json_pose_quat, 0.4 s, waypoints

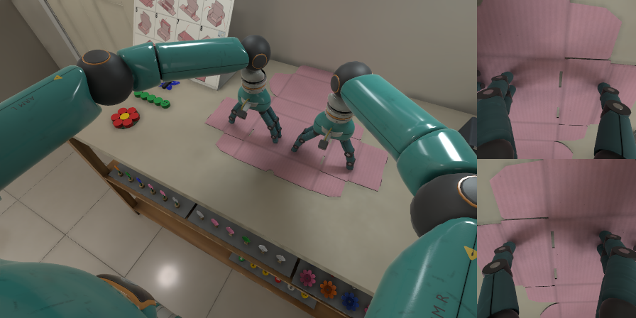R 649 -140 780, -1 0 -100, 0 100 0, 126, tips 0 -75 146, 12 74 147, -12 74 147. L 650 66 785, 0 -1 -100, 0 100 -1, 126, tips 0 75 145, 12 -74 147, -12 -74 147. Base. Camera 206 -155 1320, 49 31 -81, 48 -87 -4
{"right": {"position": [0.649, -0.140, 0.780], "rotation": [0.003, -0.001, -1.000, -0.001], "gripper": 0.126, "thumb": [0.000, -0.075, 0.146], "index": [0.012, 0.074, 0.147], "middle": [-0.012, 0.074, 0.147]}, "left": {"position": [0.650, 0.066, 0.785], "rotation": [0.000, 0.002, 1.000, -0.003], "gripper": 0.126, "thumb": [0.000, 0.075, 0.145], "index": [0.012, -0.074, 0.147], "middle": [-0.012, -0.074, 0.147]}, "base": [0.000, 0.000, 0.000]}

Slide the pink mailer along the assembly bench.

{"right": {"position": [0.648, -0.140, 0.762]}, "left": {"position": [0.650, 0.066, 0.767]}}
